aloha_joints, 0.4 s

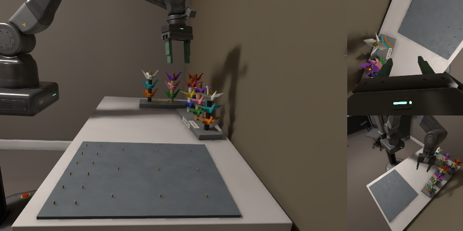R joints 1 46 62 -11 66 -122, 690 -118 302, 11 -17 -98, -83 -56 0, 70. Torso joints 529. Base. Camera 598 -1026 381, 9 95 -31, 99 -7 7
[0.025, 0.796, 1.081, -0.189, 1.150, -2.124, 0.64, 0.529, 0.000, 0.000, 0.000]

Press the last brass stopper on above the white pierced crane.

done
